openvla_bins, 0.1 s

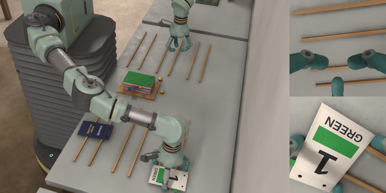R 82 266 1105, -2 72 69, 25 -67 70, 104, tips 0 -61 147, 52 30 146, -52 30 146. L 154 -222 1495, -2 73 69, -11 -69 72, 30, tips 0 23 132, 20 -11 132, -20 -12 132. Base. Camera 968, 2 -72 -69

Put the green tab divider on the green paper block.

128 128 128 128 128 128 149 128 128 128 128 128 128 128 128 128 128 128 128 128 128 128 53 128 128 128 128 128 128 128 128 128 128 128 128
